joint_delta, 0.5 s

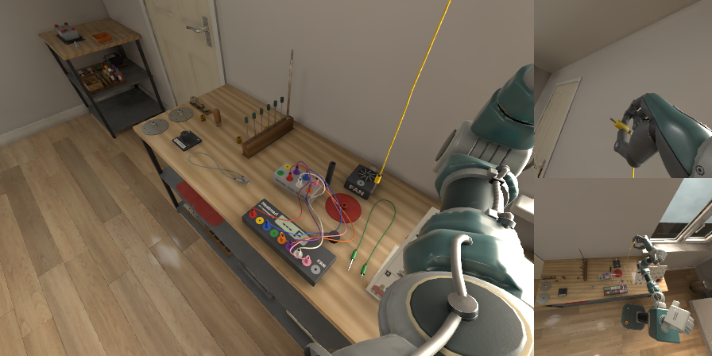R joints 60 64 28 121 45 -87 33, 372 -459 809, 94 -13 -33, 25 -39 88, 1, tips 18 35 106, 19 56 107, 7 46 63, -10 43 56, -22 42 51. Torso joints 782. Base. Camera 119 -45 741, 57 -33 -76, -51 -86 0

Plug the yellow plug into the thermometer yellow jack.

R547451440494568528563499t501512495i503485489m500500500r500500500l501499500 B500500500
